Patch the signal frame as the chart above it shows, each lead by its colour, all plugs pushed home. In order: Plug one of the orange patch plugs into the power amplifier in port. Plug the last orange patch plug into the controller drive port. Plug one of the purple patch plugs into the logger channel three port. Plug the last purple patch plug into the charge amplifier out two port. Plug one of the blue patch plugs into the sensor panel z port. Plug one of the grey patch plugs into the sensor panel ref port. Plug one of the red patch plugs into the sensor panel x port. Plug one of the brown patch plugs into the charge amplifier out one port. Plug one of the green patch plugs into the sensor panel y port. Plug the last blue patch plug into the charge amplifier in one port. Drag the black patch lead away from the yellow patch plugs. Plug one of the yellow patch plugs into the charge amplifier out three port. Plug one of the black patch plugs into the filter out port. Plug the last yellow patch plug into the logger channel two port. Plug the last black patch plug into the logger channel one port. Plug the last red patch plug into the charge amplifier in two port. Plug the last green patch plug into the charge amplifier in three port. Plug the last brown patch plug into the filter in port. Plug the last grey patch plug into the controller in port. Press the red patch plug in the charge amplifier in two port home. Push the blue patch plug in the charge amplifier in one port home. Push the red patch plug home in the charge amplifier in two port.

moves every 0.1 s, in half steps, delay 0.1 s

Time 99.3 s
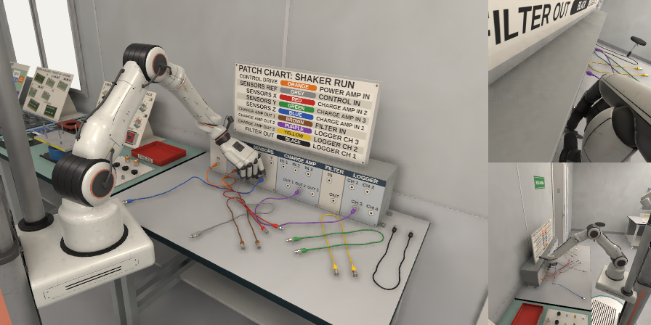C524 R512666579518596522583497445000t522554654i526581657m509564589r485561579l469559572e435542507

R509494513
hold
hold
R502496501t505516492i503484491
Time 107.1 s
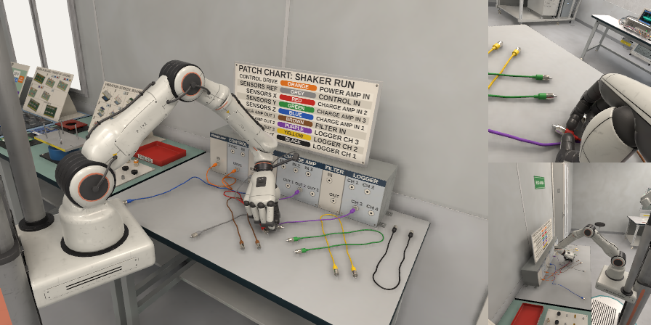C524 R533676507525596489473496404000t525550654i526579656m509562601r486558590l470556581e460551495

R498448550501472480500i501495498m500500498l500501498
R489440572502458479500t500506497m500500498r500501498
R481436584504446482500t500507497i501494497m500500498r500501498
R470438588504440488500i501493497l501500499
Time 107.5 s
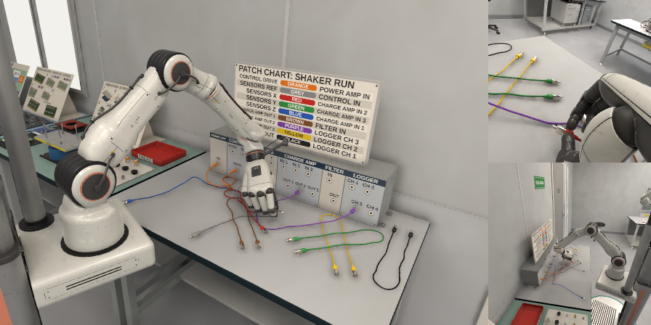C524 R533666518537593496492499400000t525551655i526579657m510562599r486558588l469557579e451543496

R461446583501438494500t501508497i501492496m500501498l501500499
R451464581498438499500r500500499l501500499
R443474583499438502500t501510496i502491495r499500498l500500499
R437478583496440503500
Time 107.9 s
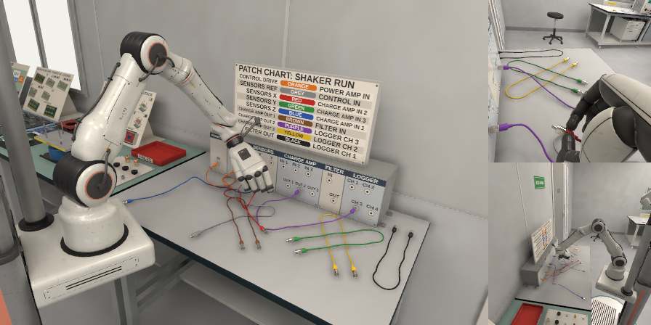C524 R523655541538591518544499410000t525551655i526579657m510563596r486558586l470557578e434531491

R436476580496440504500t501511495i502490495m500500499l500501499
R443474574496446504500t501511495i502489494m500500498r500501499l501501499
R457474559496458503500
R477484533497476501500t501512494i502488493m500500498r500501498l501500498
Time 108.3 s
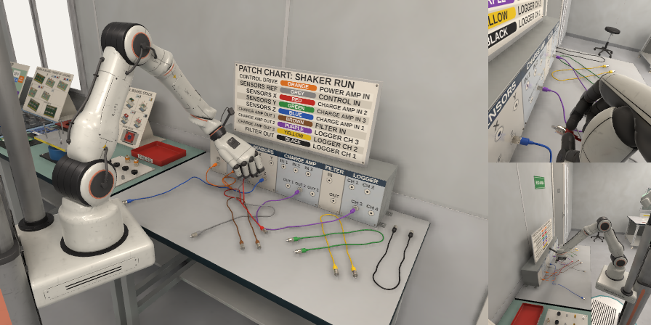C524 R511650557527592527574498433000t525551655i527579657m510563595r486559585l469558577e427527488

R494494508
R501500498502498501500t502514494i502487493m500500498r500501498
hold
Rt501515493i502486492r500501498l500501499
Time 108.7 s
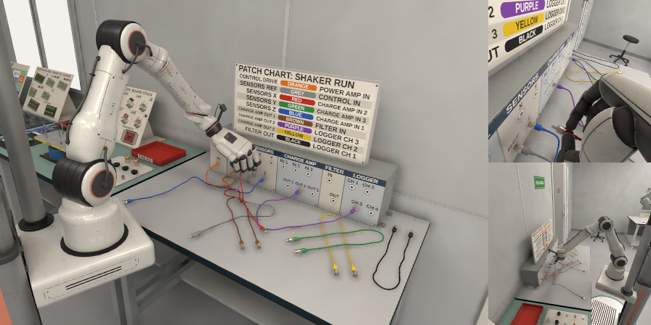C524 R507649561524593528581497442000t525551655i527579657m510563593r486559583l470558575e426526487

R502496501502500501500
R513494515498500504500t501516492i502484491m500501499l500501499
R525492530493498505500
R531494540490498506500t503517491i504483490m500501498r499501499l500500499
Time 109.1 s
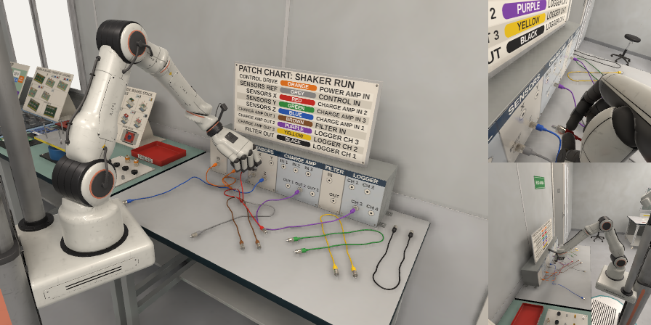C524 R509648564522593528581498442000t524552655i526579657m510563592r486560581l469559574e428528490

R530496539493498505500
R523496529
R515496519
R508496511i502483489m500500499r500501498l501500499
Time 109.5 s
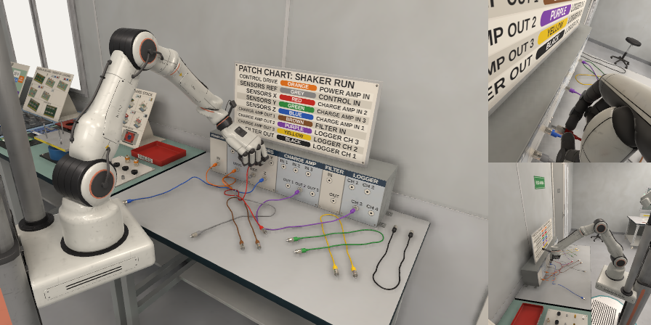C524 R515648572519595523582498443000t525552655i527579657m510564590r485561581l468559573e431533495

R505496507
R504496504
R504496506
hold
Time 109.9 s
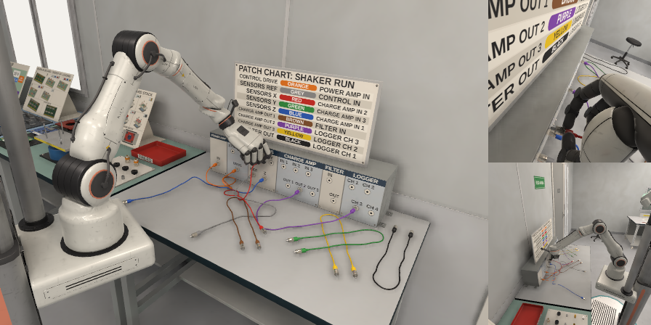C524 R516648573519595524582498443000t523552655i533578657m510564589r486561579l469559572e432533496

hold
Rt506517491i497483489
hold
hold
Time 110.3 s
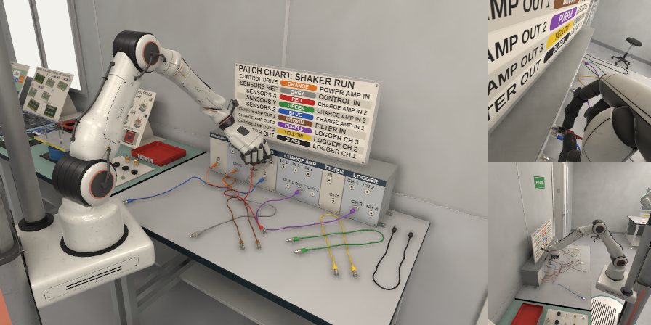C524 R516648574519595524582498443000t522551655i527579658m510564589r486561579l469559572e432534496

Rt507519489i504484490
R499496497
R500496500
R499496506t500514493i496486492
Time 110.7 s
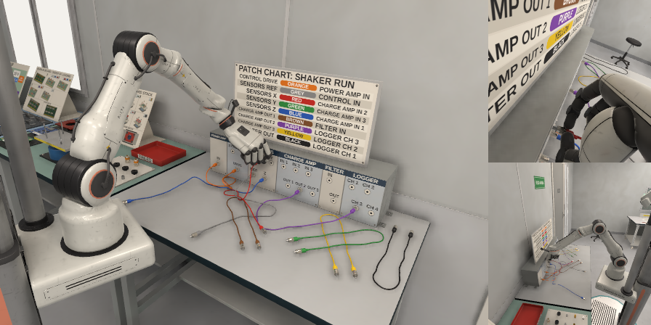C524 R517647574519595524582498443000t527558651i533572654m510564589r486561579l469559572e432534496

Ri496490495
Rt497495503i492505503m499499503r500499503l501499503
Rt498500503i492502503m499498516r500496515l501496512
Rt499501502
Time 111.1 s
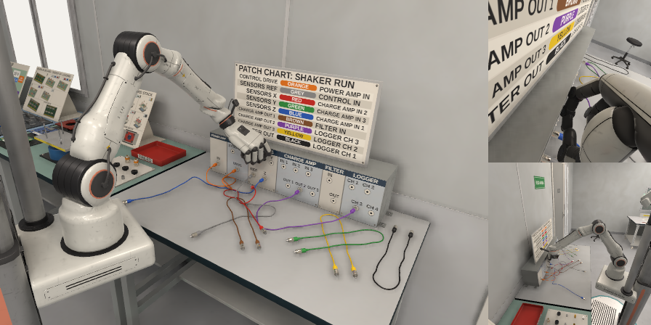C524 R517647575519595524582498443000t525557653i531574656m509563591r486560581l469558574e432534497

Rt500504501r500498510
Rt501504498i501495497m500501499r500500499l501501499
Rt501502499i501496498m500500495r500500496l501501496
Ri500496498r500500496
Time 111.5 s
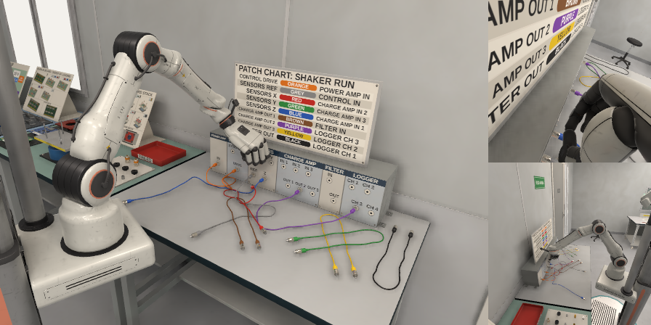C524 R517648575519595524582498443000t524558655i527575657m509562603r486557592l470556583e432534497

Rm500500497r500500497l501500498
Rt500500499i500500499m500500499
Rt500494499i499507499m500500503r500500502l500500502
Rt500489501i499512500m500500503r500500503l500500504
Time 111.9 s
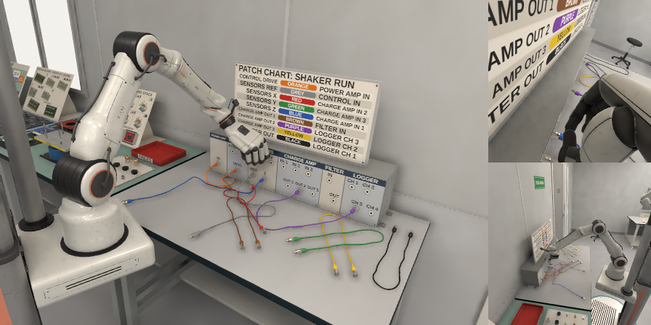C524 R517647575519595524582497443000t524557655i526574657m509562599r486557589l470556580e432534497

Rt500490500i498512500m500500503
Rm500500503r500500503
Rm500500503l500500502
hold
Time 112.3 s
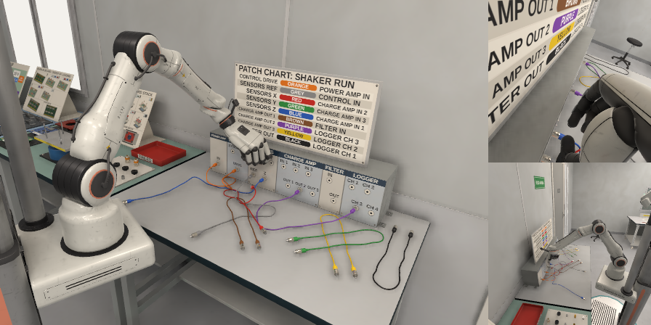C524 R517647575519595524582497443007t524546654i525587657m509562604r486557593l470556584e432534497

hold
R495496491
R489492481
R477474466
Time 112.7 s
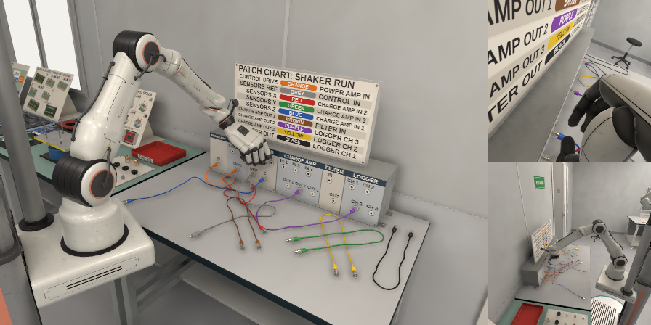C524 R516647573519595524582498443008t524546654i525588657m509562605r486557594l469556585e431533495

R467458450
R460450438
R459454435
R471470454
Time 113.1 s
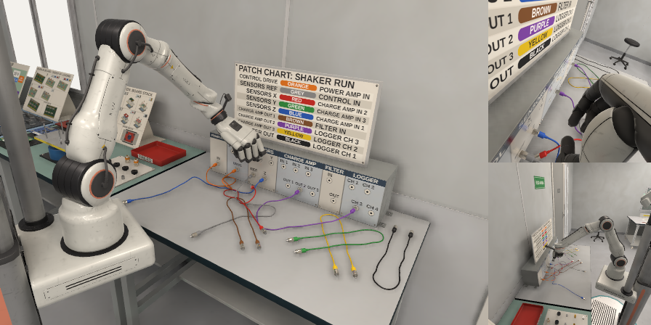C524 R508637561520595525582498443008t524546654i525588657m509562605r486557594l469556585e424524483

R487488480
hold
hold
R515530487505504498500
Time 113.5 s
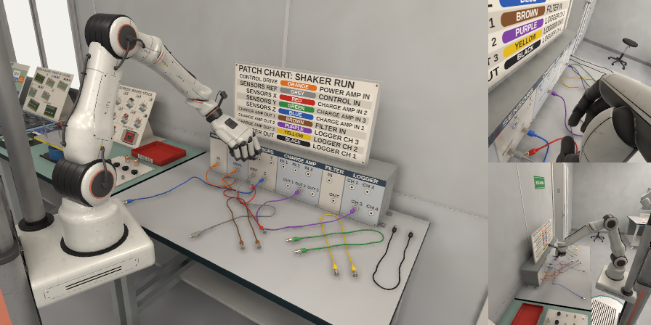C524 R506636559520595524582497443008t524546654i525588657m509562605r486557594l469556585e422523480

R529566477512502495500t500501500
R535588470510484494500
R531590469504464496500
R513572469496446498500
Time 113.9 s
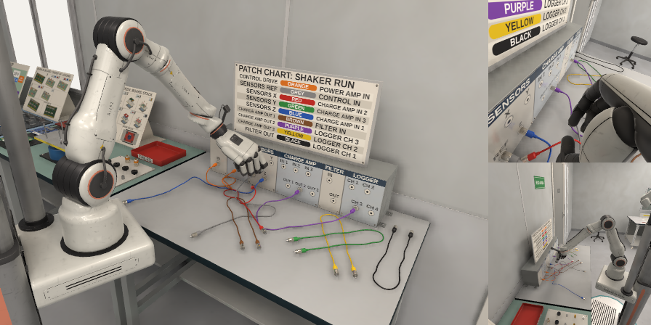C524 R512651555520593531586498450007t524546654i525588657m509562605r486557594l469556585e426524482

R495544473491440500500
R485524477488444501500
R483516480488454501500
R489508486494472499500
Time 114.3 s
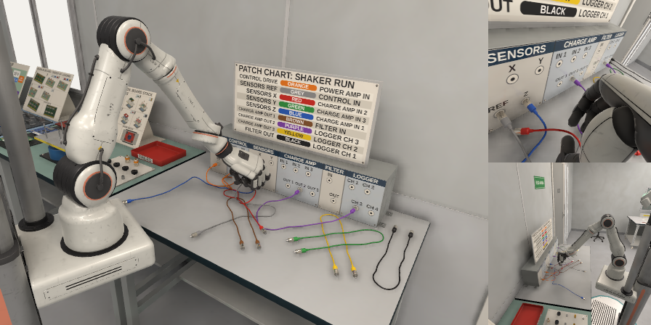C524 R511661550506595529599497490007t524547654i525588657m509562605r486557594l469556585e430524478

hold
hold
R498498499
R502502501
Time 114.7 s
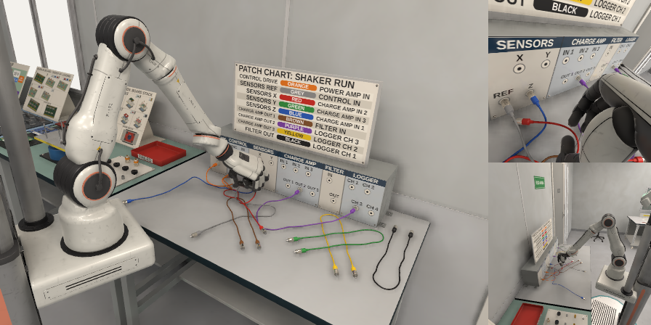C524 R510661549504596528600497498007t524547654i525588657m509562605r486557594l469556585e430523476

R520512510499494502500
R538522519499486502500
R536528518500488500500
R520528510503494499500
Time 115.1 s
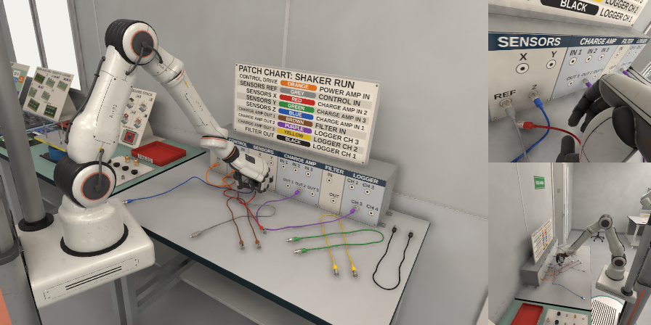C524 R515665552501596528600498504007t524547654i525588657m509562605r486557594l469556585e434526479

R507522504
R500518500501498498500
R498512499
hold
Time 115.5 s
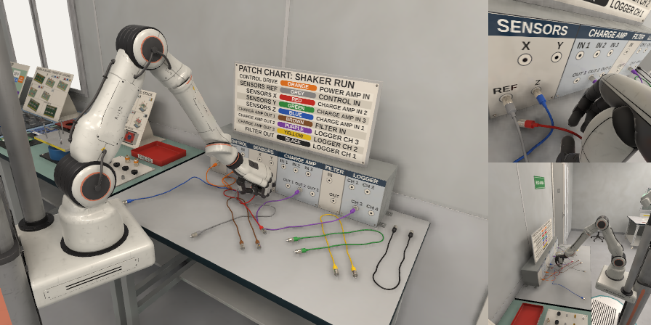C524 R516671553501596528600497507007t524547654i525588657m509562605r486557594l469556585e439529483

R499498497
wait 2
Rt500502500i500498500
Rt500504500i500496500
hold
